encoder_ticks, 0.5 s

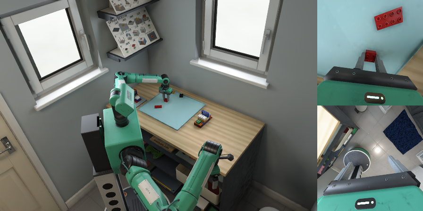R joints 133 71 -115 120 -70 97 -133, 447 -365 272, 0 0 -100, 0 -100 0, 110. L joints 94 92 -109 92 90 -76 -131, 437 670 26, -1 -1 -100, -76 65 0, 30. Torso joints 612. Base. Camera 123 -1094 1374, 11 78 -62, 98 -20 -8
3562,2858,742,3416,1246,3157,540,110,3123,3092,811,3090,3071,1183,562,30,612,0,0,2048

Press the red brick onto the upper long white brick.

3561,2858,742,3415,1246,3157,539,110,3155,3085,879,3130,3065,1082,598,18,612,0,0,2048
